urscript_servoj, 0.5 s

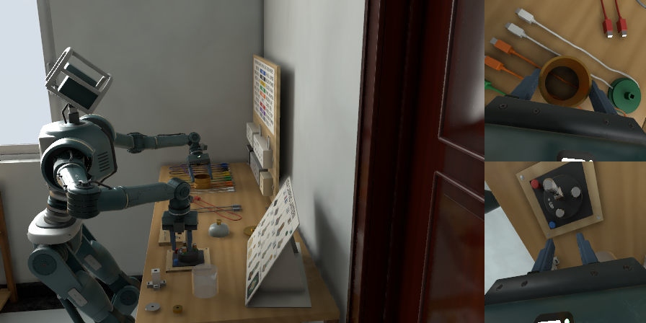R joints 85 74 -93 111 -90 79 -47, 404 -337 92, 1 10 -99, 99 -12 0, 41. L joints 47 58 -35 49 98 -89 88, 499 489 48, 17 -54 -83, -95 -30 0, 83. Torso joints 370. Base. Camera 440 -1783 805, 11 95 -29, 99 -12 -1
servoj([1.4889, 1.2966, -1.6291, 1.9397, -1.5635, 1.3824, -0.8126]) # right
rq_move(161) # right
servoj([0.8147, 1.0181, -0.6109, 0.8634, 1.7100, -1.5571, 1.5312]) # left
rq_move(62) # left
set_torso([0.370])
set_base([0.000, 0.000, 0.0000])

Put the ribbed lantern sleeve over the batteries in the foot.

servoj([1.4693, 1.3954, -1.6177, 2.0133, -1.6116, 1.3830, -0.4565]) # right
servoj([0.8152, 1.0176, -0.6111, 0.8622, 1.7096, -1.5575, 1.5305]) # left
rq_move(76) # left
set_base([0.000, 0.000, -0.0001])
